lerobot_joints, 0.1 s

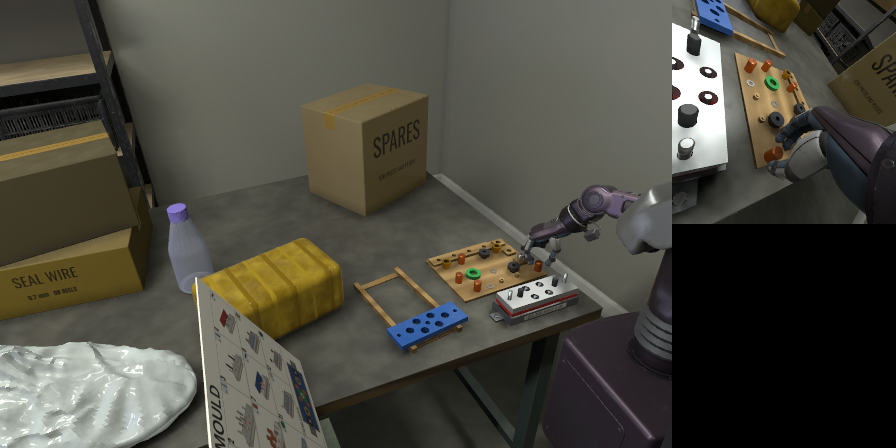R joints 90 53 -95 80 110 -53 -34, 572 -214 38, 0 0 -100, 60 80 0, 25, tips 12 21 104, 20 58 105, 5 58 105, -8 34 56, -18 33 50. Torso joints 479. Base. Camera -256 405 741, 84 -14 -52, -20 -98 -7
{"j1.pos": 90.3, "j2.pos": 53.0, "j3.pos": -95.3, "j4.pos": 80.3, "j5.pos": 110.4, "j6.pos": -52.6, "j7.pos": -33.6, "grip.pos": 31, "thumb_x.pos": 12.2, "thumb_y.pos": 20.9, "thumb_z.pos": 104.4, "index_x.pos": 20.2, "index_y.pos": 58.3, "index_z.pos": 105.5, "middle_x.pos": 5.3, "middle_y.pos": 58.0, "middle_z.pos": 105.2, "ring_x.pos": -8.3, "ring_y.pos": 33.5, "ring_z.pos": 55.7, "little_x.pos": -18.3, "little_y.pos": 32.7, "little_z.pos": 50.2, "t1.pos": 479.1, "forward.pos": 0.0, "left.pos": 0.0, "turn_left.pos": 0.0}

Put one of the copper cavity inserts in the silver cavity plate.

{"j1.pos": 90.0, "j2.pos": 52.8, "j3.pos": -95.5, "j4.pos": 80.1, "j5.pos": 110.5, "j6.pos": -52.2, "j7.pos": -33.9, "grip.pos": 30, "thumb_x.pos": 12.3, "thumb_y.pos": 21.5, "thumb_z.pos": 104.4, "index_x.pos": 19.6, "index_y.pos": 57.9, "index_z.pos": 105.2, "middle_x.pos": 5.3, "middle_y.pos": 57.8, "middle_z.pos": 105.1, "ring_x.pos": -8.5, "ring_y.pos": 33.8, "ring_z.pos": 55.4, "little_x.pos": -18.2, "little_y.pos": 32.7, "little_z.pos": 50.3, "t1.pos": 479.2, "forward.pos": 0.1, "left.pos": 0.0, "turn_left.pos": 0.0}
